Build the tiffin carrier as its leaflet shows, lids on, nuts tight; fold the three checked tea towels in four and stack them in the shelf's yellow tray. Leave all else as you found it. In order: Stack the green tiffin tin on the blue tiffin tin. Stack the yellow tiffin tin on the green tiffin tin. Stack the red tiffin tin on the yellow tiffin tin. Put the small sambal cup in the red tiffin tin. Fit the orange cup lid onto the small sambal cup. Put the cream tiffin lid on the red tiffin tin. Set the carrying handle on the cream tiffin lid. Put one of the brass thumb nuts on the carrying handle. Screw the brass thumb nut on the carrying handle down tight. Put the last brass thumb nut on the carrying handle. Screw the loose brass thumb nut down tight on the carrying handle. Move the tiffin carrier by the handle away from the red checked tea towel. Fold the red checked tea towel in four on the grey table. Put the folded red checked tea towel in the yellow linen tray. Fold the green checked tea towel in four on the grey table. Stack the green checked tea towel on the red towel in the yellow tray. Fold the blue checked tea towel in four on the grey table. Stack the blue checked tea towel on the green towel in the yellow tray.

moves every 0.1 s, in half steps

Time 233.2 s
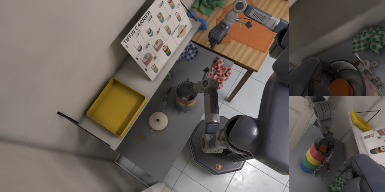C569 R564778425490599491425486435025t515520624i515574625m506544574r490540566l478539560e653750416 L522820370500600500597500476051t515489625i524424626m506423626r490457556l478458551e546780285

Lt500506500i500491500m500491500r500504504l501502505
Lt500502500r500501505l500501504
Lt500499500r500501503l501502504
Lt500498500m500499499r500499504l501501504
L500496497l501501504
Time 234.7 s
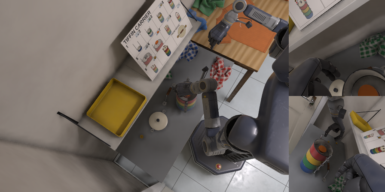C569 R564778425490599491425486435025t515520624i515574625m506544574r490540566l478539560e653750416 L515799361500600500595500470057t515489625i524417626m506418625r490459566l478461560e550780281

L446504422500514500500t500494499i500502499m500503499r500500499l501500499
L445506423500514500500t500498500i500502500m500502500r500501500l501500500
L443514425499514501500t500494499i500504500m500503499r500500499l500500499
L442522429500514503500t500499500i500502500m500502500r500500501l500499500
L441536440501514501500t500494500i500503500m500503500r500500499l500500499
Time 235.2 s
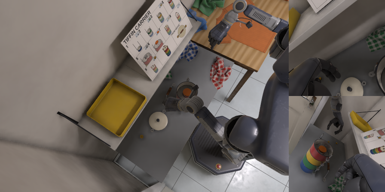C569 R565778425490599491425486435025t515520624i515574625m506544574r490540566l478539560e653750416 L499803341500600500590500457048t515484624i524421625m506421625r490460566l479461559e572779275

L442552453500512500500t500501500i500501500m500501500r500500501l500500501
L446568470499508501500t500496500i500503500m500502500r500500499l501500500
L451576487499506501500t500501500i500500501m500500501r500500501
L455580498500506500500t500501500i500501500m500501500
L459582502501506501500t500501500
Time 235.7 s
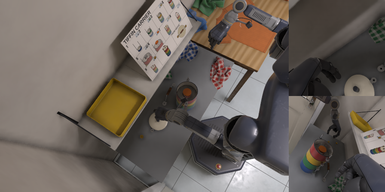C569 R564778425490599491425486435025t515520624i515574625m506544574r490540566l478539560e653750416 L484821334501600500587499450045t515482624i524423626m506422625r490460566l479461559e570779277

L463582504501504501500m500501500
L466580504501504501500
L474574504t500495500i500502500m500502500r500500499
L481566503500502500500t500500501i500499500m500501500
L489560502500502500500t500494499i500503500m500503499
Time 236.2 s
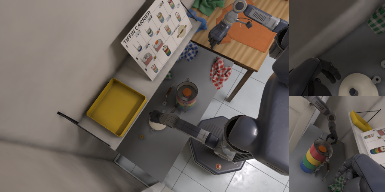C569 R564778424490599491425486435025t515520624i515574625m506544574r490540566l478539560e653750416 L476841336500600500585500447042t515481624i524424625m506424625r490460566l479461559e561780279

L491552502t500502500i500500501m501500500
L494542503i500501500m500499500
L496530501m500499500
L500514500
L501502499
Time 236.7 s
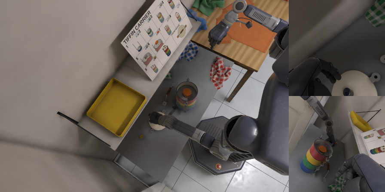C569 R564778424490599491425486435025t515520624i515574625m506544574r490540566l478539560e653750416 L474853337500600500585500447042t515482624i524425625m506424625r490460566l479461559e557781279

hold
hold
L500510497t500499500
L499522499500502500500
L499530499t500494499i500502500m500502500
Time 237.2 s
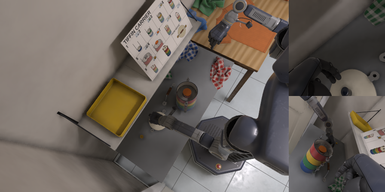C569 R564778424490599491425486435025t515520624i515574625m506544574r490540566l478539560e653750416 L474856337500600500584500446042t515481624i524425625m506425625r490460566l479461559e556781279

L497532497t500499500i500501500
L499528499t500494499i500503500m500502500
L499522499t500501500i500501500
L500516497t500496500i500502500m500501500
L500512497t500503501i500499501m500500501
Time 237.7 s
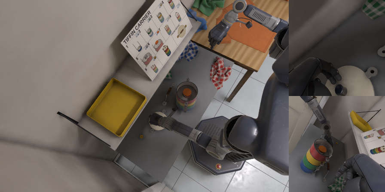C569 R564778424490599491425486435025t515520624i515574625m506544574r490540566l478539560e653750416 L473863337500600500584500446035t515477624i524428625m506427625r490460566l479461559e552780280

L501506499i500499500
hold
Lt500501500
hold
hold
hold
L500502497m500500499
hold
L503502497m500499500
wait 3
Lt500495500i500504500m500505500
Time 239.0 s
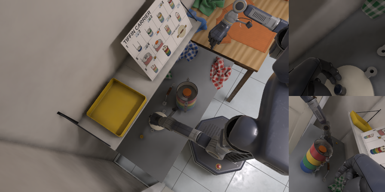C569 R564778424490599491425486435025t515520624i515574625m506544574r490540566l478539560e653750416 L473863337500600500584500446038t515479624i524427625m506426625r490460566l479461559e552780280

hold
Li500504500m500505500
Lt500495500i500504500m500505500
Lt500495500i500504500m500505500
Lt500495500i500504500m500505500
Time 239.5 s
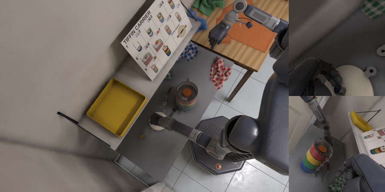C569 R565778424490599491425486435025t515520624i515574625m506544574r490540566l478539560e653750416 L473863337500600500584499446027t515475625i524433625m506434625r490460566l479461559e552780280

Lt500494500i500504500m500505500
Lt500494500i500504500m500505500
Lt500494499i500504500m500505500
Lt500493499i500504500m500505500
Lt500498499i500504500m500500499
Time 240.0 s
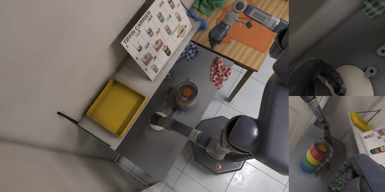C569 R565778424490599491425486435025t515520624i515574625m506544574r490540566l478539560e653750416 L473863337500600500584500446016t515471625i524439625m506441626r490460566l479461559e552780280

Li500503500m500499499
Lt501490497i499503499m500504498
Lt502482495i499506498m499509497r500500497l500500498
Lt502476492i498509496m499511496
Lr500500497l500500497
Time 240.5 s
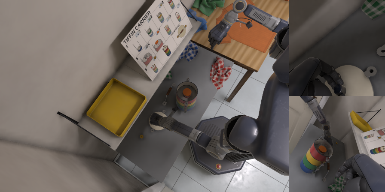C569 R565778424490599491425486435025t515520624i515574625m506544574r490540566l478539560e653750416 L473863337500600500584500446014t515469624i523440625m506442625r490460563l479461557e552780280

Lr500500497
Ll500500498
Lr500500497l500500498
hold
Lr500500497l500499498
L500496497
L500486497r499499498l500499498
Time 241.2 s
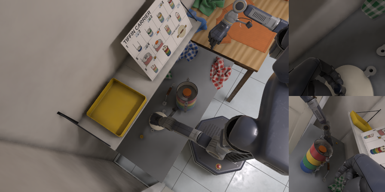C569 R564778425490599491425486435025t515520624i515574625m506544574r490540566l478539560e653750416 L474863337500600500584499446013t515469624i523440625m506441625r491460558l479460553e552781280

L500472497
L503458497
L504448496500498503500t502479493i499510497m500510495r500499499l500499499
L507440496
L509434495500498500500
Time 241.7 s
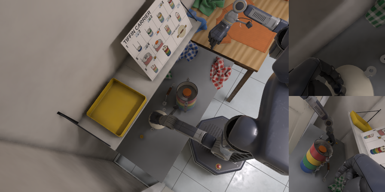C569 R565778424490599491425486435025t515520624i515574625m506544574r490540566l478539560e653750416 L475850336499600500585501447013t515468624i524440625m506441625r490459557l478458552e558781279

L512432495501496499500m500511495r500498499l500500499
L514430495500496500500
L519426494500494500500
L522424494500492500500
L523426493499492499500
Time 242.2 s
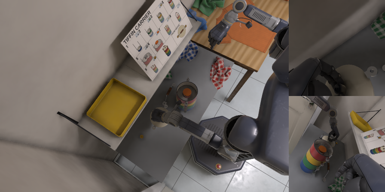C569 R564778424490599491425486435025t515520624i515574625m506544574r490540566l478539560e653750416 L479830335499600500588501452013t515469624i524440625m507441625r490457556l478458551e566780278

L523426493499494499500
L523424493500494500500
L523426493500492500500
L523426493501492499500
L526428499501494499500
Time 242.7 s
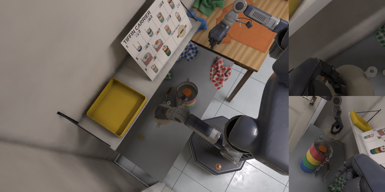C569 R564778425490599491425486435025t515520624i515574625m506544574r490540566l478539560e653750416 L486810334500600500591500458013t515469624i524440625m507441625r490457556l478458551e569780277

L531430505500492500500
L535438515500490500500
L541450525500490500500
L545466535500490500500
L546480542500488500500
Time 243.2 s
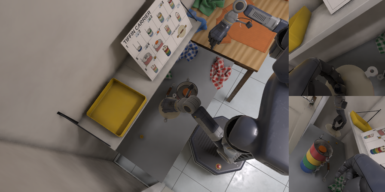C569 R564778424490599491425486435025t515520624i515574625m506544574r490540566l478539560e653750416 L496796341499600500594501467013t515469624i524440625m507441625r490457556l478458551e565780276

L546490545500488500500
L546498548499490499500
L546500548500490497500
L544500546501490499500
L544498546500492500500e442498525
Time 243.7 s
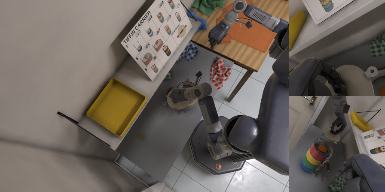C569 R564778425490599491425486435025t515520624i515574625m506544574r490540566l478539560e653750416 L509796354499600500597500477013t515469624i524440625m507441625r490457556l478458551e554781279

L544498546500490500500e436494533
L543500545501490499500e441490542
L544500546501492499500t503480493m498512494
L540498542500492500500
L534498534500492500500
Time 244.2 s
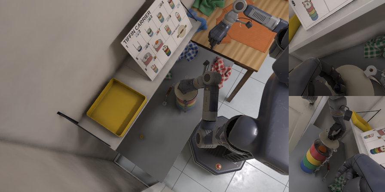C569 R564778425490599491425486435025t515520624i515574625m506544574r490540566l478539560e653750416 L520796367499600500599501485013t516469624i524440625m505443625r490457556l478458551e539778291

L524504521501494499500
L512510508
L506512500
hold
Lt500480493i497511496m501509495
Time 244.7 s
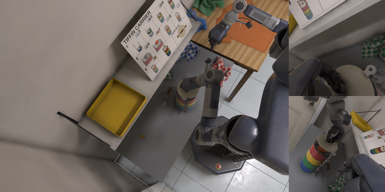C569 R564778424490599491425486435025t515520624i515574625m506544574r490540566l478539560e653750416 L523798370499600500599501487013t516469624i524439625m505443624r490457556l478458551e538777294

hold
hold
L500502497500502500500
L499504496
L499504496500504500500
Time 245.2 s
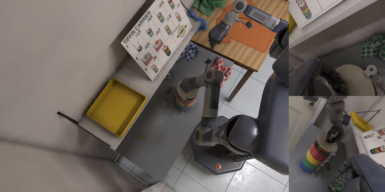C569 R564778425490599491425486435025t515520624i515574625m506544574r490540566l478539560e653750416 L523799370500600500599500486013t516469624i524439625m507442625r490457556l478458551e539777294

L499504496
L500504494499504501500
L500504494
L499502496501502501500
hold
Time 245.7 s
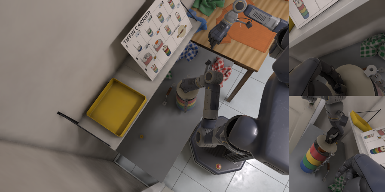C569 R564778425490599491425486435025t515520624i515574625m506544574r490540566l478539560e653750416 L522800369499600500599501483013t516469624i524439625m507442625r490457556l478458551e540778292

hold
Lt499480493i498511496m499510495
hold
hold
L503498497497498500500
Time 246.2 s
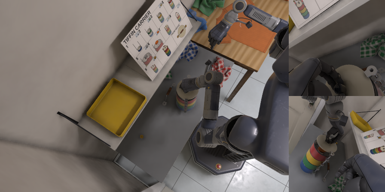C569 R564778425490599491425486435025t515520624i515574625m506544574r490540566l478539560e653750416 L522800369499600499599501483013t515469624i524439625m506442625r490457556l478458551e540778292

hold
hold
hold
L500498497499498501500
hold
L500498497497498500500
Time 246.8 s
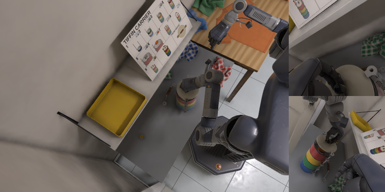C569 R564778425490599491425486435025t515520624i515574625m506544574r490540566l478539560e653750416 L523800369498600497599501485013t515469624i524439625m506442625r490457556l478458551e539777293

hold
hold
hold
L502500496497498500500
hold
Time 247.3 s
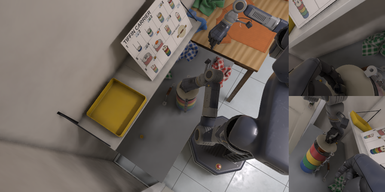C569 R564778425490599491425486435025t515520624i515574625m506544574r490540566l478539560e653750416 L523801369499600495599501486013t515469624i524439625m506442625r490457556l478458551e538777295

hold
Lt499481494
hold
hold
hold
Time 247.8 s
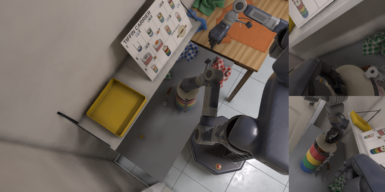C569 R564778425490599491425486435025t515520624i515574625m506544574r490540566l478539560e653750416 L523801369499600495599501486013t514469624i524440625m506442625r490457556l478458551e538777295

L501496499503496500500
L501496499503494500500
L500498497501494501500
hold
L500502497
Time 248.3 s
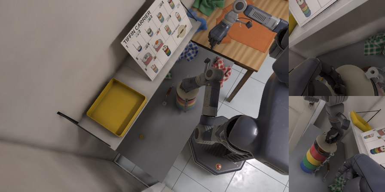C569 R564778425490599491425486435025t515520624i515574625m506544574r490540566l478539560e653750416 L523800369498600496599501490013t514469624i524440625m506442625r490457556l478458551e538777296

L500508497
L500510497
L500510497
L502508496
L502506496
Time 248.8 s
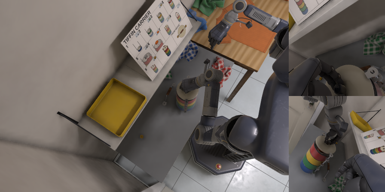C569 R564778425490599491425486435025t515520624i515574625m506544574r490540566l478539560e653750416 L523803369498600496599501490013t514469624i524440625m506442625r490457556l478458551e539777295

hold
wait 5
L500496497
hold
hold
hold
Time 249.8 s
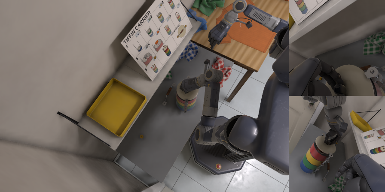C569 R564778425490599491425486435025t515520624i515574625m506544574r490540566l478539560e653750416 L523803369498600496599501490013t514469624i524440625m506442625r490457556l478458551e539777295

L502504496
L502510496t501480493
L500512497
L500512497
L500512497
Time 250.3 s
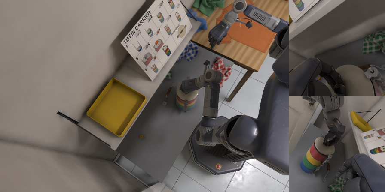C569 R564778425490599491425486435025t515520624i515574625m506544574r490540566l478539560e653750416 L523806369498600496599501490013t514469624i524440625m506442625r490457556l478458551e540778294

L500512497
L500512497499498499500
L502510496
L502508496
hold
hold
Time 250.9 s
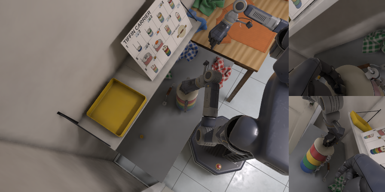C569 R565778424490599491425486435025t515520624i515574625m506544574r490540566l478539560e653750416 L523808370499600496600501491013t514469624i524440625m506442624r490457556l478458551e540777294

L502506496
L502504496
L502500496
L503498497
L501500499
L501500499
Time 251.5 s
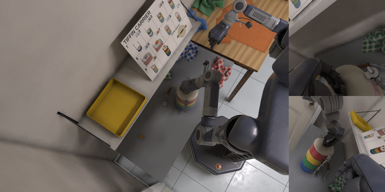C569 R564778425490599491425486435025t515520624i515574625m506544574r490540566l478539560e653750416 L523808370499600495600501491013t514469624i524440625m506442625r490457556l478458551e540778294

L501500499
L501502499
L501504499
L500506497t502480494i498511496m500511494
hold
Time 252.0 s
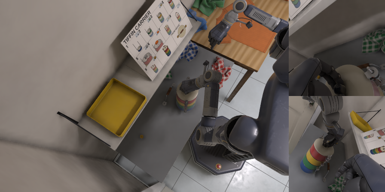C569 R565778424490599491425486435025t515520624i515574625m506544574r490540566l478539560e653750416 L523808370499600496600501491013t514469624i524440625m506442625r490457556l478458551e540777294

hold
L503510497
L503514497
L504518496
L506522497
L507524496t503478492i498509497m499510496
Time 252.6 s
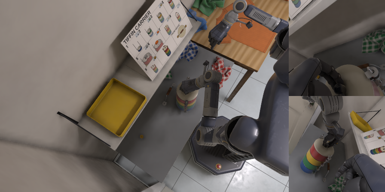C569 R565778424490599491425486435025t515520624i515574625m506544574r490540566l478539560e653750416 L523808370499600496600501491013t514468624i524440625m506442625r490457556l478458551e540777294

L507528496
hold
hold
L504522496
L503518495
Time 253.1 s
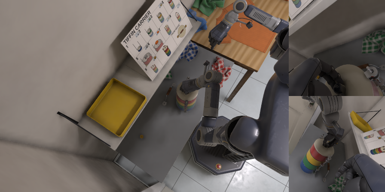C569 R565778424490599491425486435025t515520624i515574625m506544574r490540566l478539560e653750416 L523809370498600497600501491013t514467624i524439625m505441625r490457556l478458551e540778294

L502512496499502499500
L502508496
L500502494
L500498494
hold
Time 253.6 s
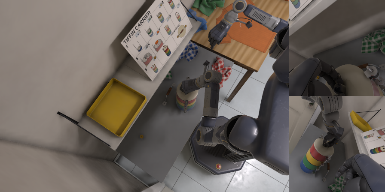C569 R564778425490599491425486435025t515520624i515574625m506544574r490540566l478539560e653750416 L523808370499600496600501490013t515468624i524439625m505442625r490457556l478458551e540778294

hold
hold
L500498497
Lt501489497i499505498m500505498
L500500497t499500500i500501500m500501500
Lt500502500i500499500m500498500
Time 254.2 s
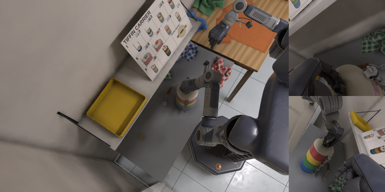C569 R564778425490599491425486435025t515520624i515574625m506544574r490540566l478539560e653750416 L523808370499600496600501490015t515469624i524438625m505442625r490457556l478458551e540778294

Lt500502500i500497500m500497500
Lt500503500i500496500m500496500
Lt500507500i500492500m500489500r500501502l500501501
Lt500513500i500490500m500487500r500503503l501503503
Lt501513500m501489500r500502506l501502505
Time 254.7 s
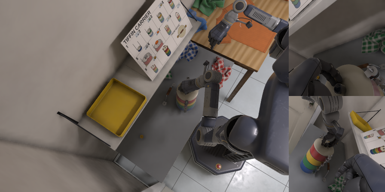C569 R564778425490599491425486435025t515520624i515574625m506544574r490540566l478539560e653750416 L523808370499600496600501490036t515479624i524429625m505429625r490459558l478461553e540778294

Lt500506500r500501504
Lt501500500
Lt500497500r500500502l500499503
hold
Lr500500502
Lr500500502l500500501
Lt500499500r500500502
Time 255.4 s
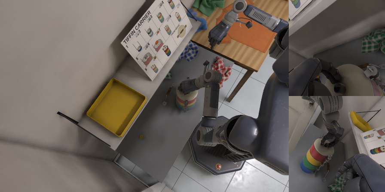C569 R564778425490599491425486435025t515520624i515574625m506544574r490540566l478539560e653750416 L523808370499600496600501490041t515481624i524426625m506425625r490459564l478460558e540778293

L500492497r500500502
L500480497l501501501
L498466491t500501500i500499500m500499500
L491454484500502500500e487496501
L478460466500506500500e500504476
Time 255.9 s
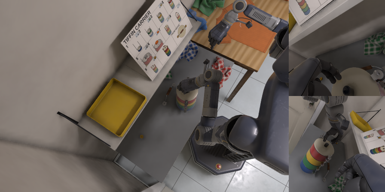C569 R565778425490599491425486435025t515520624i515574625m506544574r490540566l478539560e653750416 L521800368499600496599501489042t515481624i524425625m506425625r490460566l479461559e539777294

L462484440501512499500e534516440
L453500424501514499500t500501500i500499500e572520419
L451504418503514500500e600514426
L449504419503516500500
L449504419503516500500
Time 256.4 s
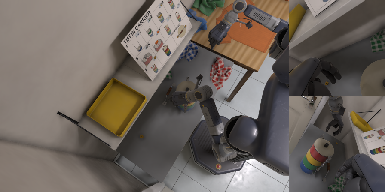C569 R565778424490599491425486435025t515520624i515574625m506544574r490540566l478539560e653750416 L508800348500600498597499475043t515482624i524424625m506424625r490459566l479461559e559781276

L449508422503516500500m500499500
L447516424501516499500
L446530431503514497500
L449548441505514493500
L454566455506512489500
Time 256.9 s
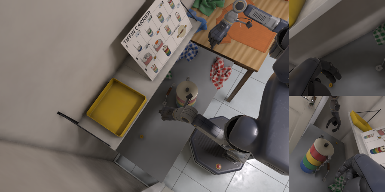C569 R564778425490599491425486435025t515520624i515574625m506544574r490540566l478539560e653750416 L493809330505600502592496462043t515482624i524424625m506424625r490459566l479461559e576778275

L462578472508510488500
L467584484508508485500
L471588489508508485500
L471588491508508485500
L469588493508508485500
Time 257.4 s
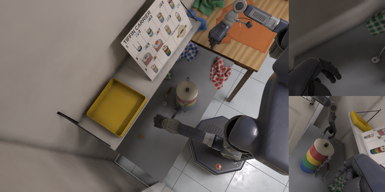C569 R564778425490599491425486435025t515520624i515574625m506544574r490540566l478539560e653750416 L485833327520598508588485454043t515482624i524424625m506424625r490459566l479461559e569780279

L466582501508506485500
L465574518508506482500
L464560535510506481500
L463546549510506481500
L469532558508504482500
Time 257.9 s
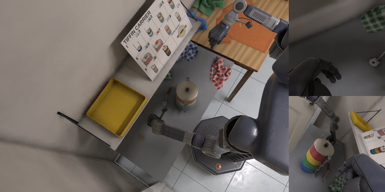C569 R564778424490599491425486435025t515520624i515574625m506544574r490540566l478539560e653750416 L475850337538591514581474447043t515482624i524424625m506424625r490459566l479461559e547780281

L483522561506502486500
L497516559505500490500
L508510557503500495500
L517504555503500497500
L524500551
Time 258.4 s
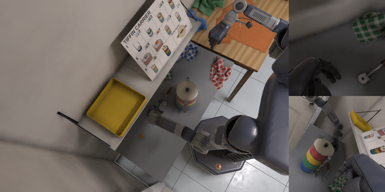C569 R564778424490599491425486435025t515520624i515574625m506544574r490540566l478539560e653750416 L476853353545588516578470446043t515482624i524424625m506424625r490459566l479461559e534777287

L527500548
L526500547500500500500
L526498547
L526498547
L526498547
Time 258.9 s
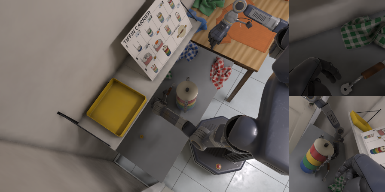C569 R564778425490599491425486435025t515520624i515574625m506544574r490540566l478539560e653750416 L484853367545588516578470446043t515482624i524424625m506424625r490459566l479461559e534776291

L524498545
L522500539
L517498531
L512498519
hold
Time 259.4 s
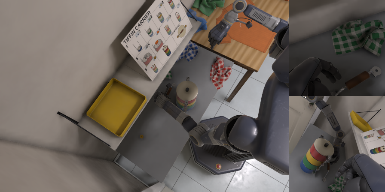C569 R564778425490599491425486435025t515520624i515574625m506544574r490540566l478539560e653750416 L488853376545588516578470446043t515482624i524424625m506424625r490459566l479461559e532775295

hold
hold
L507500507i500501500m500501500
L513502521t500498500i500502500m500503500
L517504531t500494499m500503499
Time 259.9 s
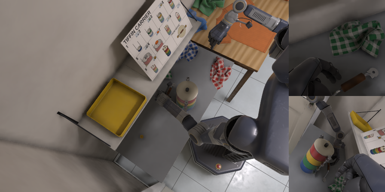C569 R564778424490599491425486435025t515520624i515574625m506544574r490540566l478539560e653750416 L490854379545588516578470446041t515481624i524426625m506425625r490459566l479461559e532775297

L519504534t500497500i500503500m500503500
L520502531t500494499i499503499m500503499
L513502523t500501500i500501500m500501500
L508500512503502500500t500494499i500503499m500503499r500500499l500500499
Lt500502501i500499501m500500501r500500501l500500501
